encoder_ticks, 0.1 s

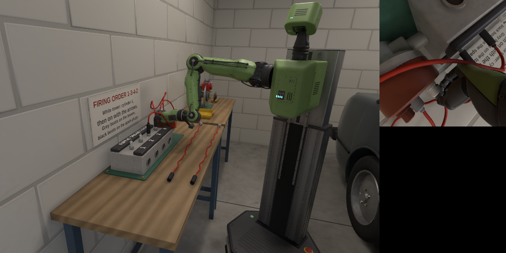R joints -65 114 114 -100 52, 359 -609 163, -14 -98 12, 96 -17 -24, 6, tips 14 36 124, 23 62 127, 6 53 126, -10 43 56. Torso joints 646. Base. Camera 1111 447 516, -65 -69 -32, -74 68 3
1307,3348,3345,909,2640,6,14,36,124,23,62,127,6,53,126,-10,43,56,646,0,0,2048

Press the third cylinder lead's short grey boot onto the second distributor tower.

1307,3347,3345,920,2640,0,18,59,115,21,47,121,5,40,119,-10,42,56,645,0,0,2048
